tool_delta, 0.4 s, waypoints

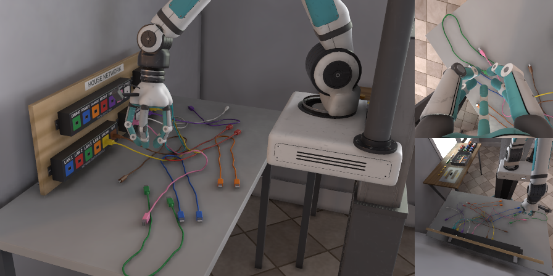R -134 500 1073, -6 97 -23, 21 24 95, 30, tips 0 -23 147, 22 -7 147, 14 19 147, -13 19 147, -22 -7 146. Base. Camera 707, 1 41 91, 100 -3 0

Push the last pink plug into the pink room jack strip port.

R494490606496496488501i501500500m500500500r499500500l499500500 B500500500
